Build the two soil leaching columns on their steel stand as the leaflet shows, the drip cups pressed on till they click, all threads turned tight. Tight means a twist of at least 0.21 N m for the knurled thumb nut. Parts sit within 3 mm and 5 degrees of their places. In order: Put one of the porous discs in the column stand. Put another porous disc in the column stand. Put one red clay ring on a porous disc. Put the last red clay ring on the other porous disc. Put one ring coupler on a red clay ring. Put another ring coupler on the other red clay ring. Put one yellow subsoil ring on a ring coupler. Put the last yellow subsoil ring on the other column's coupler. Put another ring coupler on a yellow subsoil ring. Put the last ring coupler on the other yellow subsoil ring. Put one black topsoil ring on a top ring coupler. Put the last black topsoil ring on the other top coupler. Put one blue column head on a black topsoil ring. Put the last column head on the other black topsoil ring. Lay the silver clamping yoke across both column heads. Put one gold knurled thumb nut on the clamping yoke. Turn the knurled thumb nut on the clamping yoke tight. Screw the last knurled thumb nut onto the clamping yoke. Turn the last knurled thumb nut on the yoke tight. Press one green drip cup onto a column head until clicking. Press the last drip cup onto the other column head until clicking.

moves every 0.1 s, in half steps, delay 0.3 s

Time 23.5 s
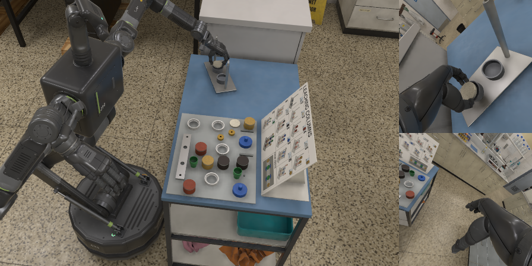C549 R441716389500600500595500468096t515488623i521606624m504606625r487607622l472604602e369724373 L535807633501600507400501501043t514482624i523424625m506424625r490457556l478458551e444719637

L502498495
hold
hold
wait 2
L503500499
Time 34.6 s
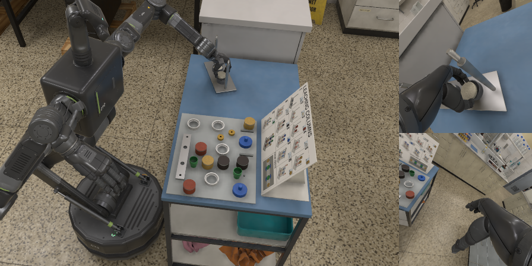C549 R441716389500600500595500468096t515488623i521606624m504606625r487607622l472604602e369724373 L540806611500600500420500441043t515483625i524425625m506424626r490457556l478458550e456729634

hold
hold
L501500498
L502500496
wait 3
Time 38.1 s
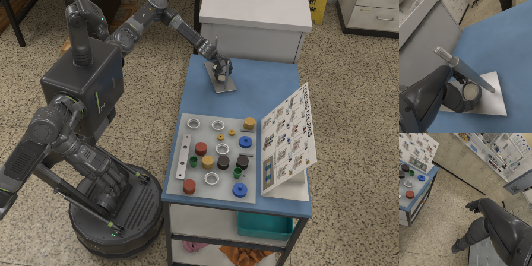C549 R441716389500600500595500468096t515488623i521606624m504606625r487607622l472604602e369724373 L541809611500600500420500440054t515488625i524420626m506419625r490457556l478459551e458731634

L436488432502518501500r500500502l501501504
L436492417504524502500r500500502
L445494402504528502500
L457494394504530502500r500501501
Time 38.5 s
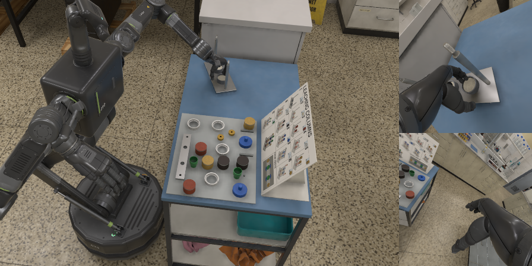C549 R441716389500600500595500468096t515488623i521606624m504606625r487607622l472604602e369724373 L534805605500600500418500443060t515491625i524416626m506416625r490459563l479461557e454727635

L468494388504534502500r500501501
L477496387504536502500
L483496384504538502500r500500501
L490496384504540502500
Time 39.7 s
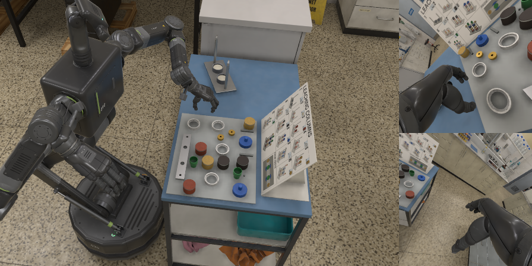C549 R441716388500600500595500468096t515488623i521606624m504606625r487607622l472604602e369724373 L516803541502600509401501511060t515491625i524416626m507416625r490460566l479461559e478751618

L493500388503522499500e550528400
L491500396502516501500
L493498407500510500500
L495502426
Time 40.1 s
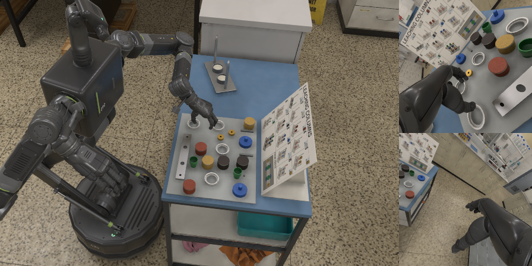C549 R441716388500600500595500468096t515488623i521606624m504606625r487607622l472604602e369723373 L515803517504599511406501533060t515491625i524416626m507416625r490460566l479461559e490759600

L498508449
L498510469
L499508487
hold
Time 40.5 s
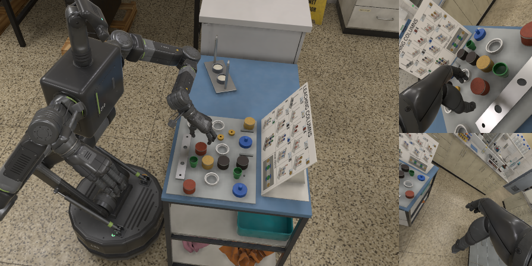C549 R441716388500600500595500468096t515488623i521606624m504606625r487607622l472604602e369723373 L513803498505599512408500540060t515491625i524416626m507416625r490460566l479461559e497764582

hold
hold
hold
hold
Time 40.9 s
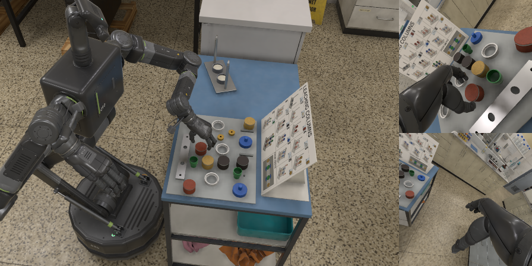C549 R441716388500600500595500468096t515488623i521606624m504606625r487607622l472604602e369723373 L513805494505599511408500540060t515491625i524416626m507416625r490460566l479461559e497766577

L500498504
hold
L500498504
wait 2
L499500502
L499512502
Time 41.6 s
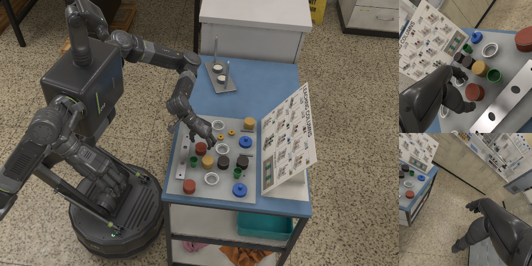C549 R441716388500600500595500468096t515488623i521606624m504606625r487607622l472604602e369723373 L513805494505599511408500540060t515491625i524416626m507416625r490460566l479461559e497766577

L499524502
L501532503
L502534501t500498500i500502500m500503500
L502530501i500501500m500501500e497506501
L499520502t500493500i500503500m500503500r500500498l500499499
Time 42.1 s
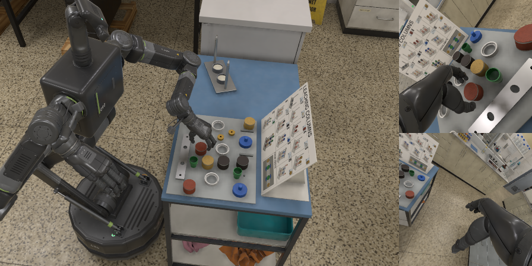C549 R441716388500600500595500468096t515488623i521606624m504606625r487607622l472604602e369723373 L513807494505599511408500540060t515491625i524416626m507416625r490460566l479461559e497767578

L501508503t500501500i500500499m499500500r499500500l500500501
Lt500496500i500503500m500503500r500500499l500499500
Lt500501500i500501500m500501500r500500501l500500501
Lt500499499i500503500m500502500
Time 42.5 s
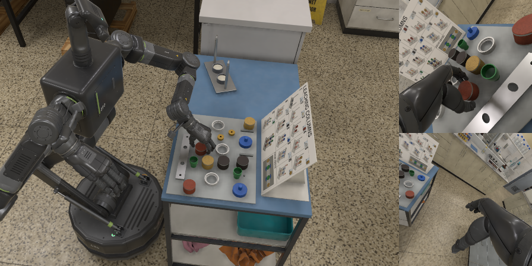C549 R441716388500600500595500468096t515488623i521606624m504606625r487607622l472604602e369724373 L513813494505599511408500540056t515488625i524417626m506418625r490460566l479461559e496769578

Lt500496500i500505500m500505500
Li500505500
Lt500496500i500505500m500505500
Lt500501500i500500501m500501500
Lt500495500i500502500m500502500r500500499l500500499
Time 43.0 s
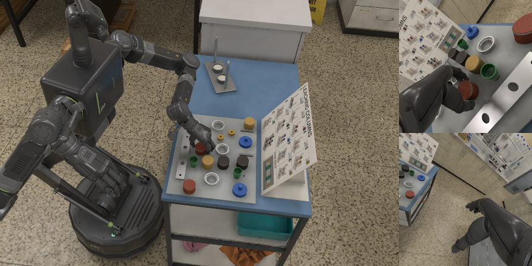C549 R441716388500600500595500468096t515488623i521606624m504606625r487607622l472604602e369724373 L513814494505599511408500540050t515486624i524421625m506421625r490460566l479461560e496769578

Lt501489498i499505499m500504499r500500497l500500497
L499500502t501484497i499507498m500506498l501500497
Lm500506498r500500497
Lt500485498i499508499m500508498r500500497l501499498
Ll501500498
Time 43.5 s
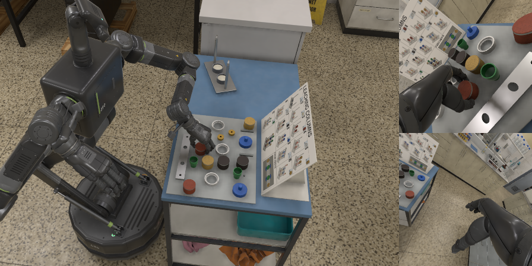C549 R441716388500600500595500468096t515488623i521606624m504606625r487607622l472604602e369724373 L513814494505599511408500540044t515483624i524424625m506424625r490460564l478461558e496769578

Lr500500497l500500498
Lr500500497l500500498
hold
L501490503r500499497l500499498
L501474507
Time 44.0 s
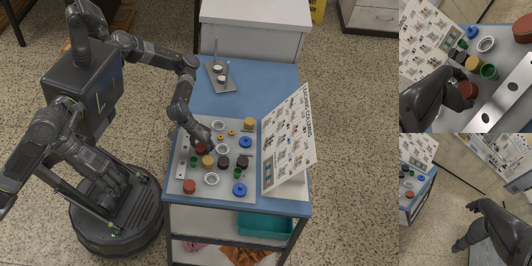C549 R441716388500600500595500468096t515488623i521606624m504606625r487607622l472604602e369724373 L513814494505599511408500540044t515483624i524424625m506424625r490460561l479460555e495769578

L504464526
L506468555500498500500r499499499l500499499
L511478585500496500500
L512482606500492500500
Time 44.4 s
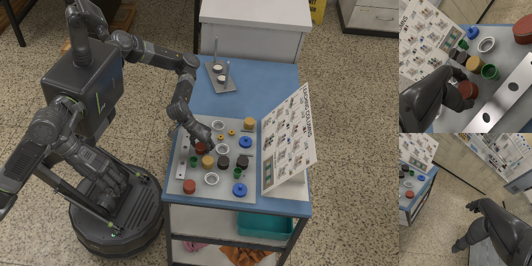C549 R441716388500600500595500468096t515488623i521606624m504606625r487607622l472604602e369724373 L513812495505599511408500540044t515483624i524425625m506424625r490459557l479460552e496768579

L515484616500488500500r500498499e462456606
L516486618500486500500e455448607
L515488620499486502500
L515490620501486503500
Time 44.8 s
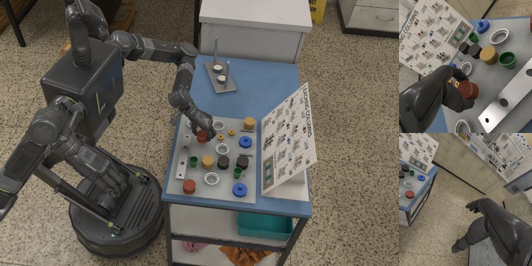C549 R441716388500600500595500468096t515488623i521606624m504606625r487607622l472604602e369724373 L515807509505599511407500537044t515483624i524425625m506425625r490458556l478459551e492763593

L515488620502484501500
L516488618500482500500
L516490618500482500500
L516490618500482500500
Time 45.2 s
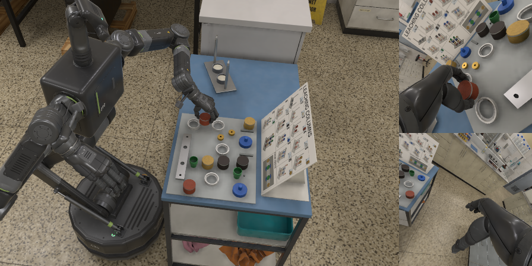C549 R441716388500600500595500468096t515488623i521606624m504606625r487607622l472604602e369724373 L518805533503599511404500528044t515483624i524425625m506425625r490457556l478458551e482753614

L515492620500482500500
L515492620500480500500
L514494618500482500500
L516494618501482498500
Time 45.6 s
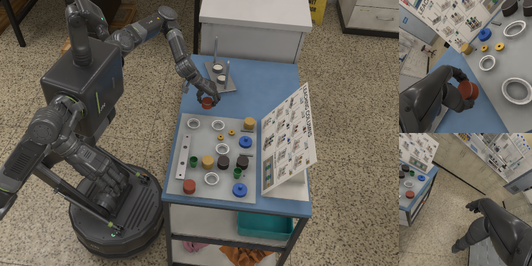C549 R441716388500600500595500468096t515488623i521606624m504606625r487607622l472604602e369724373 L521803557502599512401500516044t515483624i524425625m506425625r490457556l478458551e467740628

L517496621503482499500
L517498616502484501500e451458511
L518498617500486500500e455466509
L523498617500486500500
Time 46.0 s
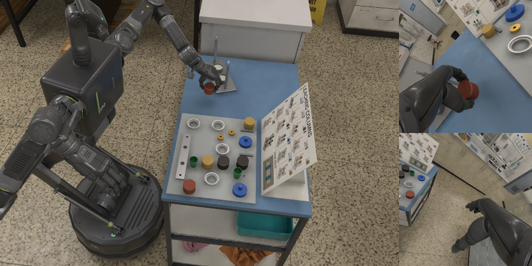C549 R441716389500600500595500468096t515488623i521606624m504606625r487607622l472604602e369724373 L523802582501599512400501504044t515483624i524425625m506425625r490457556l478458551e453726635

L528498615500488500500
L533498613500492500500
L534498602501494498500
L532502586
